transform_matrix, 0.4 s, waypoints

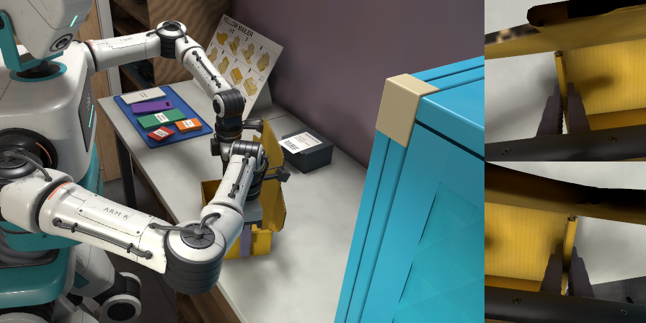R 451 -125 26, 0 -1 -100, -1 -100 1, 9. L 450 85 39, 0 0 -100, 0 -100 0, 8. Base. Camera 285 -853 780, 17 81 -56, 98 -19 2
right matrix: 1.000 -0.007 0.003 0.451 -0.007 -1.000 -0.007 -0.125 0.003 0.007 -1.000 0.026; gripper: 0.009
left matrix: 1.000 -0.003 -0.001 0.450 -0.003 -1.000 0.003 0.085 -0.001 -0.003 -1.000 0.039; gripper: 0.008
base: 0.000 0.000 0.000

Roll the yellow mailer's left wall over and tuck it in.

right matrix: 1.000 -0.011 0.002 0.452 -0.011 -1.000 -0.016 -0.127 0.002 0.016 -1.000 0.023; gripper: 0.049
left matrix: 1.000 -0.003 -0.003 0.450 -0.003 -1.000 -0.005 0.084 -0.003 0.005 -1.000 0.038
